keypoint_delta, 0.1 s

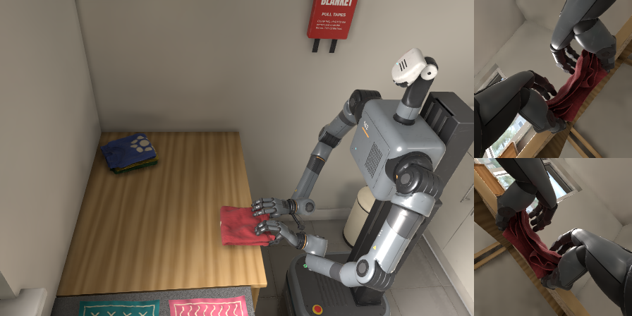R 174 1153 1003, -92 39 -9, -34 -87 -36, 52, tips 17 13 123, 27 81 125, 6 82 125, -16 80 121. L 182 1149 894, -91 39 -10, 40 87 -28, 55, tips 17 -9 124, 26 -79 125, 6 -81 125, -16 -81 121. Base. Camera 1156, 5 65 76, 100 -8 0

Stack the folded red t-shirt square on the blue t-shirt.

R501499501498493496503507502t500503500i500495500m500495500r500495500 L501499500497493503504507499t500496500i500505500m500505500r500505500
